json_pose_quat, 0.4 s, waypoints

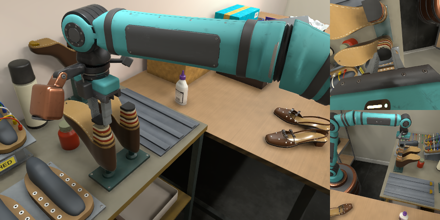R 819 -57 224, 0 0 -100, -96 29 0, 35. Base. Camera 489 389 622, 27 -77 -57, -93 -35 3
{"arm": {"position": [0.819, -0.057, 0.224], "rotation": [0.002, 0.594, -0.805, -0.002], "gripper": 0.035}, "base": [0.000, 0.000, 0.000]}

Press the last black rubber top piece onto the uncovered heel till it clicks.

{"arm": {"position": [0.819, -0.059, 0.214], "gripper": 0.026}}
